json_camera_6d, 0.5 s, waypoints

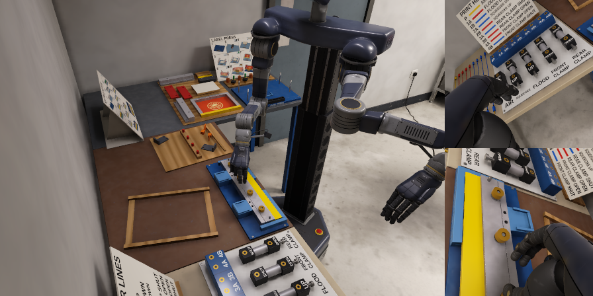R 89 123 1388, 1 80 60, -17 60 -79, 32, tips 15 23 124, 23 71 126, 7 70 126, -10 40 66, -22 39 60. L 537 182 982, 1 80 60, 91 -26 33, 96, tips 15 12 123, 21 -106 124, 4 -106 125, -13 -107 122, -28 -104 102. Base. Camera 1014, -1 -80 -60
{"right": {"position": [0.089, 0.123, 1.388], "rotation": [0.986, 0.096, -0.136, -0.167, 0.596, -0.786], "gripper": 0.032, "thumb": [0.015, 0.023, 0.124], "index": [0.023, 0.071, 0.126], "middle": [0.007, 0.070, 0.126], "ring": [-0.010, 0.040, 0.066], "little": [-0.022, 0.039, 0.060]}, "left": {"position": [0.537, 0.182, 0.982], "rotation": [-0.415, -0.546, 0.727, 0.910, -0.258, 0.325], "gripper": 0.096, "thumb": [0.015, 0.012, 0.123], "index": [0.021, -0.106, 0.124], "middle": [0.004, -0.106, 0.125], "ring": [-0.013, -0.107, 0.122], "little": [-0.028, -0.104, 0.102]}, "base": [0.000, 0.000, 0.000]}

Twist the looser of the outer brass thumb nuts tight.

{"right": {"position": [0.136, 0.188, 1.299], "rotation": [0.920, -0.240, 0.310, 0.391, 0.547, -0.740], "gripper": 0.032, "thumb": [0.015, 0.023, 0.124], "index": [0.024, 0.070, 0.126], "middle": [0.007, 0.071, 0.126], "ring": [-0.010, 0.040, 0.066], "little": [-0.021, 0.039, 0.060]}, "left": {"position": [0.537, 0.182, 0.982], "rotation": [-0.415, -0.546, 0.728, 0.910, -0.257, 0.326], "gripper": 0.096, "thumb": [0.015, 0.012, 0.123], "index": [0.021, -0.106, 0.124], "middle": [0.004, -0.106, 0.125], "ring": [-0.013, -0.107, 0.122], "little": [-0.028, -0.104, 0.102]}, "base": [0.000, 0.000, 0.000]}
